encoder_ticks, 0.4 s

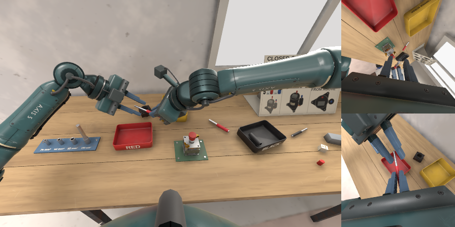R joints 105 28 -108 113 -113 37 29, 466 52 211, 40 59 -70, 91 -38 19, 8. L joints 48 41 -36 106 -94 77 -83, 490 106 210, 21 -70 -68, 69 -39 61, 30. Torso joints 389. Base. Head 0 42. Camera 113 0 524, 74 0 -67, 0 -100 0
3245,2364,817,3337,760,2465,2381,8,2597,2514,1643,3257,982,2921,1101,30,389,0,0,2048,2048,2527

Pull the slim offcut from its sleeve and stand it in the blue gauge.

3245,2364,817,3337,760,2465,2381,0,2596,2509,1639,3255,975,2916,1102,30,389,0,0,2048,2048,2527
